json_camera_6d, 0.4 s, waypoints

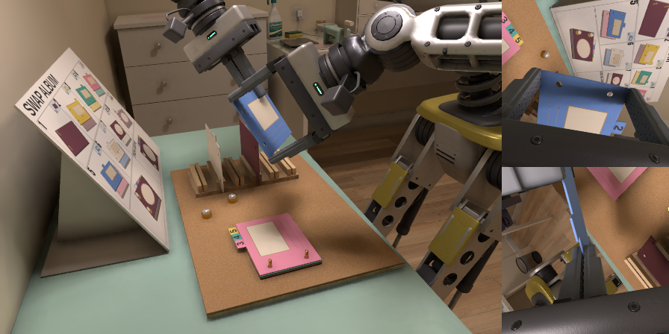R 8 -119 636, 55 83 12, -76 44 47, 1. L 10 -58 564, -77 44 47, -55 -83 -12, 93. Base. Camera 404, -5 -89 -45
{"right": {"position": [0.008, -0.119, 0.636], "rotation": [-0.337, 0.353, -0.873, -0.764, 0.439, 0.473], "gripper": 0.001}, "left": {"position": [0.010, -0.058, 0.564], "rotation": [-0.334, 0.355, -0.873, -0.551, -0.825, -0.125], "gripper": 0.093}, "base": [0.000, 0.000, 0.000]}

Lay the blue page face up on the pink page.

{"right": {"position": [0.007, -0.120, 0.636], "rotation": [-0.337, 0.352, -0.873, -0.764, 0.439, 0.473], "gripper": 0.019}, "left": {"position": [0.010, -0.058, 0.564], "rotation": [-0.334, 0.355, -0.873, -0.551, -0.825, -0.124], "gripper": 0.089}, "base": [0.000, 0.000, 0.000]}
